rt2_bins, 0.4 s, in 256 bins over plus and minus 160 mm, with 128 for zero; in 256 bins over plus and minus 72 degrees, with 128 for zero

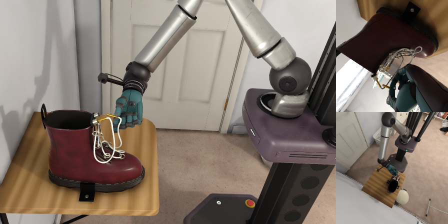R 548 137 224, 14 88 46, 5 46 -89, 0, tips 17 38 106, 20 52 108, 7 44 64, -10 43 57, -22 42 52. Base. Camera 507 815 748, -10 -80 -59, -99 5 11

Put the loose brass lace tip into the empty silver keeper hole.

0 129 128 128 128 128 128 254 128 127 128 128 128 128 128 128 130 128 127 130 129 127 130 128 128 128
